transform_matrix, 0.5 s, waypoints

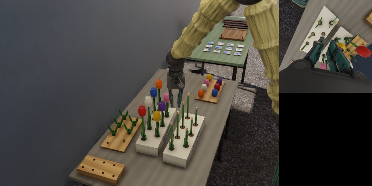R 460 -529 293, 0 0 -100, 99 -11 0, 19. Base. Camera 619 574 1043, 1 -85 -53, -100 3 -5
matrix: 0.112 0.994 -0.003 0.460 0.994 -0.112 -0.002 -0.529 -0.003 -0.003 -1.000 0.293; gripper: 0.019
base: 0.000 0.000 0.000

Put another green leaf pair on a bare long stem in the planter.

matrix: -0.438 0.899 -0.003 0.648 0.899 0.438 0.007 -0.597 0.007 0.000 -1.000 0.296
